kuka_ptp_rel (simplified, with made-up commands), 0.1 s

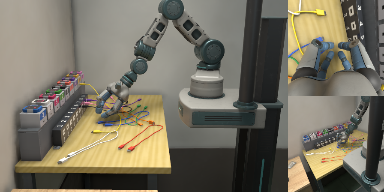R joints 100 -113 37 120 -8 -18 66, 512 -5 46, 61 28 -74, 55 -82 14, 24, tips 0 -21 158, 21 0 157, 0 21 157, -21 0 158. Torso joints 590. Base. Camera 267 1257 479, 5 -96 -27, -100 -5 0

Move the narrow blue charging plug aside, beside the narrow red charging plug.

PTP_REL {A1 -0.03, A2 0.14, A3 1.12, A4 -0.16, A5 -0.29, A6 -1.40, A7 -0.20}
GRIP(23.5)
